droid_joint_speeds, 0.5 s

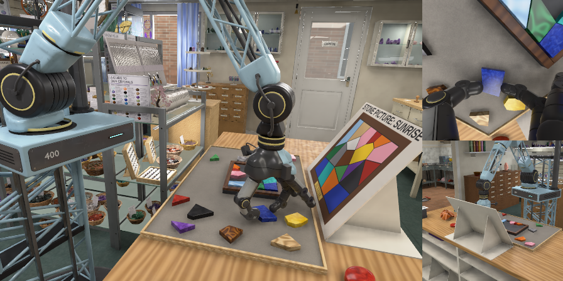R joints -20 37 -7 111 9 32 -48, 662 159 21, 2 2 -100, 58 82 2, 33, tips 0 -30 158, 30 124 157, 0 26 160, -30 124 157. Torso joints 527. Camera 797 -408 383, -44 85 -30, 88 47 4

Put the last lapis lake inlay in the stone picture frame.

[-0.03, -0.05, -0.02, 0.00, -0.01, 0.05, 0.05, 0.88, 0.000, 0.003, 0.000, 0.000, -0.009, 0.008, 0.000, -0.004, -0.001, 0.000, -0.016, 0.013, 0.000]
